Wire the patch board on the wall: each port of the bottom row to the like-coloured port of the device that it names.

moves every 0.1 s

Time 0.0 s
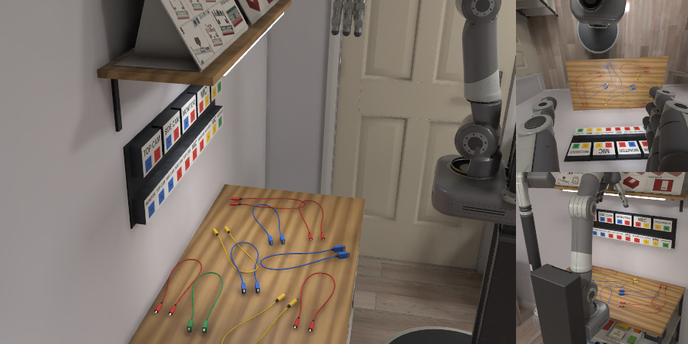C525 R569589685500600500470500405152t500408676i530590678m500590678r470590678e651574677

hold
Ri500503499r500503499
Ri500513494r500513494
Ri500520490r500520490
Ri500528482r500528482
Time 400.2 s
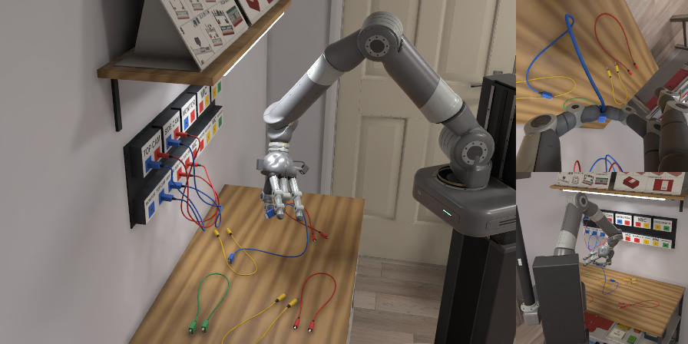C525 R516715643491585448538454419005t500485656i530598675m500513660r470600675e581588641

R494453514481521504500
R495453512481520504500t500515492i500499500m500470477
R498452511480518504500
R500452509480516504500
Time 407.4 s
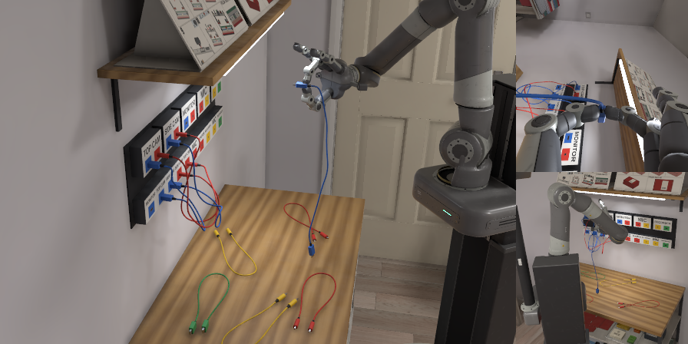C525 R535625650429494430503400505005t500485656i530595677m500513660r470600675e638565647

hold
hold
hold
hold
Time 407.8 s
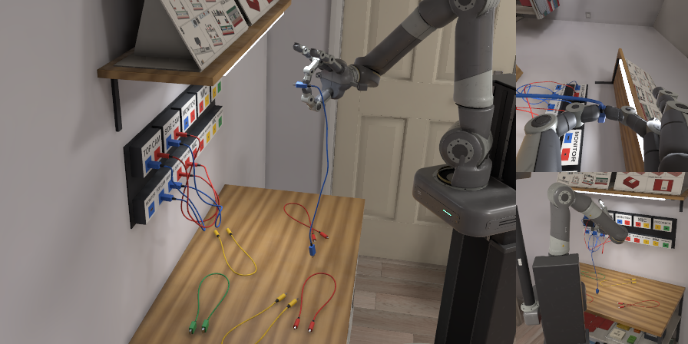C525 R535625650429494430503400505005t500485656i530595677m500513660r470600675e638565647

hold
hold
hold
hold
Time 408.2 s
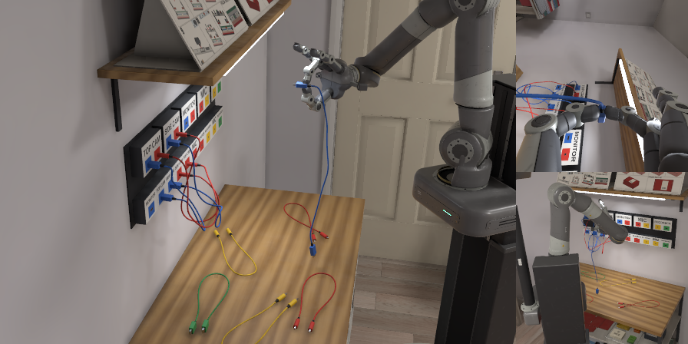C525 R535625650429494430503400505005t500485656i530595677m500513660r470600675e638565647

hold
hold
hold
hold
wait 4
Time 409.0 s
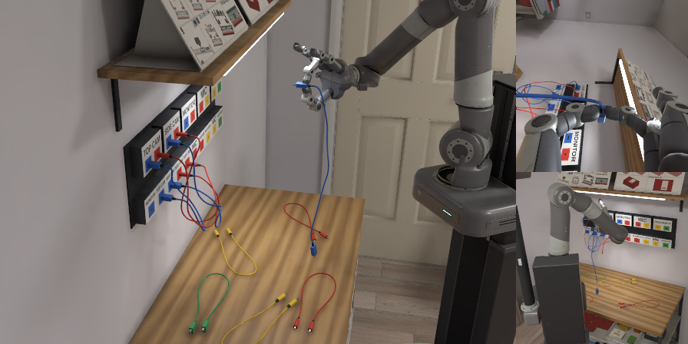C525 R535625650429494430503400505005t500485656i530595677m500513660r470600675e638565647

R498501500
R495504501
R489510502
R483516503
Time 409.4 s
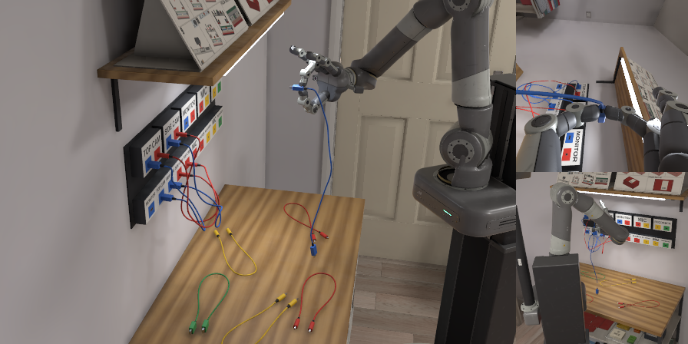C525 R531628651429494430504400505005t500485657i530595677m500513660r470600675e634565648

R478520503
R476522504
R476523504
R475524504
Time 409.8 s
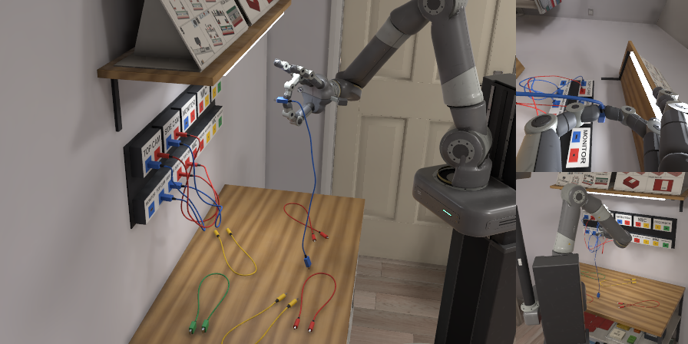C525 R521638653429494430504400505005t500485657i530595677m500513660r470600675e621568655

R474526504
R472529504
R471532504
R470534504
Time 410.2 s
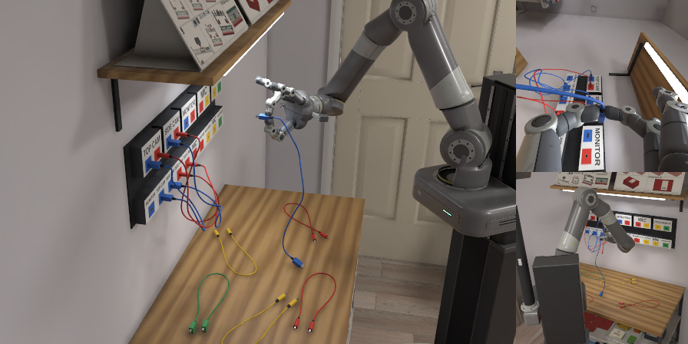C525 R508651654429494430504400505005t500485657i530595677m500513660r470600675e605576663

R469534505
R468532505
R467526505
R466519506
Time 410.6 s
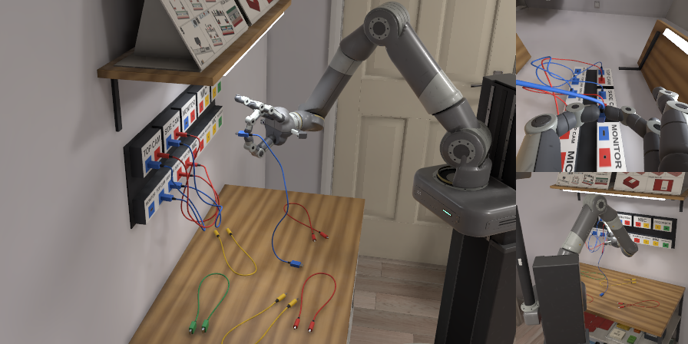C525 R495663656429494430504400505005t500485657i530595677m500513660r470600675e590587669

R465511507
R465506507e480518501
R467502507e483515499
R470500506500501500500
